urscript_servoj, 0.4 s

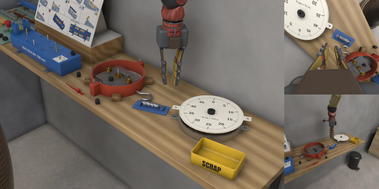R joints 26 42 22 66 0 50 111, 673 -313 102, -1 0 -100, -69 72 0, 21. Torso joints 313. Camera -236 -845 723, 68 48 -55, 58 -82 0
servoj([0.4519, 0.7325, 0.3844, 1.1593, -0.0053, 0.8664, 1.9324])
rq_move(215)
set_torso([0.313])

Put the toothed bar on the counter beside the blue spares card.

servoj([0.3034, 0.6583, 0.4262, 1.2449, -0.0037, 0.8109, 1.7722])
